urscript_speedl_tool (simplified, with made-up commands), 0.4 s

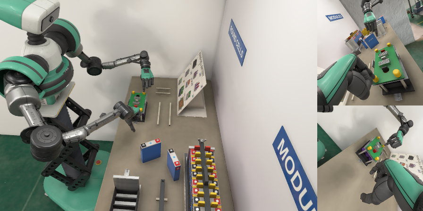R -117 853 842, 25 97 1, -6 0 100, 39, tips 15 9 124, 15 84 126, 6 44 74, -10 40 66, -22 39 60. L -78 872 1164, -2 94 -35, -20 34 92, 0, tips 21 -44 80, 18 -48 125, 6 -44 74, -10 -41 66, -22 -39 60. Base. Camera 1785, 1 65 76, 100 -1 0

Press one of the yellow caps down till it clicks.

right: speedl(in_tool([0.001, -0.001, -0.001, 0.00, 0.00, 0.00]), a=5)
right: rq_move(150)
right: set_thumb([0.000, 0.000, 0.000])
right: set_index([0.000, 0.000, 0.000])
right: set_middle([0.000, 0.000, 0.000])
right: set_ring([0.000, 0.000, 0.000])
right: set_little([0.000, 0.000, 0.000])
left: speedl(in_tool([-0.003, 0.026, 0.031, 0.00, 0.00, 0.00]), a=5)
left: rq_move(255)
left: set_thumb([0.000, 0.000, 0.000])
left: set_index([0.000, 0.000, 0.000])
left: set_middle([0.000, 0.000, 0.000])
left: set_ring([0.000, 0.000, 0.000])
left: set_little([0.000, 0.000, 0.000])
set_base([0.000, 0.000, 0.000])
